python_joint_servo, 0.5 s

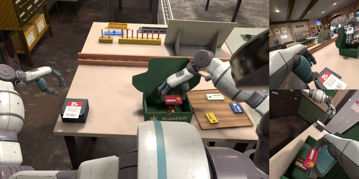R joints 75 21 -53 82 80 -78 -49, 735 45 903, 2 0 -100, -8 100 0, 81, tips 22 8 153, 30 109 154, 6 110 154. L joints 39 53 11 73 99 -76 -42, 692 613 975, 15 -45 -88, -85 39 -34, 32, tips 21 -32 153, 30 -84 155, 6 -84 154. Torso joints 490. Base. Camera -138 244 1686, 76 0 -65, 2 -100 3
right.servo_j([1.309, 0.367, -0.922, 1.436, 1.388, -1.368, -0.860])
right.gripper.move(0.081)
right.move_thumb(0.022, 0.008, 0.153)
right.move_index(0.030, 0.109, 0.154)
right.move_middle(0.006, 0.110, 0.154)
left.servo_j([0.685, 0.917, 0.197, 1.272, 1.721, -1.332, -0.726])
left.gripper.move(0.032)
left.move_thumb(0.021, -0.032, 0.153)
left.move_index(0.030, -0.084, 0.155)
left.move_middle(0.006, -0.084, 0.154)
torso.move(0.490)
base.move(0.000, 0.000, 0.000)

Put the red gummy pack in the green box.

right.servo_j([1.246, 0.354, -0.938, 1.391, 1.347, -1.301, -0.905])
right.gripper.move(0.066)
right.move_thumb(0.021, 0.019, 0.153)
right.move_index(0.030, 0.102, 0.155)
right.move_middle(0.006, 0.106, 0.154)
left.move_thumb(0.022, -0.032, 0.153)
left.move_index(0.030, -0.084, 0.154)
left.move_middle(0.006, -0.085, 0.154)
